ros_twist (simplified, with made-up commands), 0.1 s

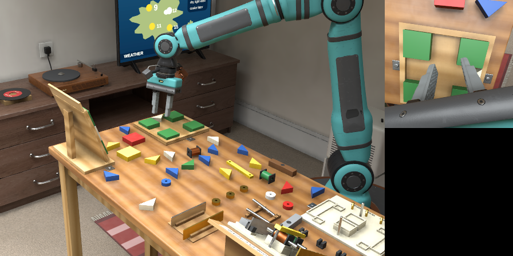R 592 -400 70, 17 9 -98, 47 -88 0, 40. Base. Camera 1343 897 702, -51 -75 -42, -83 55 3

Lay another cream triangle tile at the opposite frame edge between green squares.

twist: {linear: {x: 0.045, y: 0.123, z: -0.002}, angular: {x: -0.06, y: 0.08, z: 0.70}}
gripper: {position: 0.040}
cmd_vel: {linear: {x: 0.000, y: 0.000}, angular: {z: 0.00}}
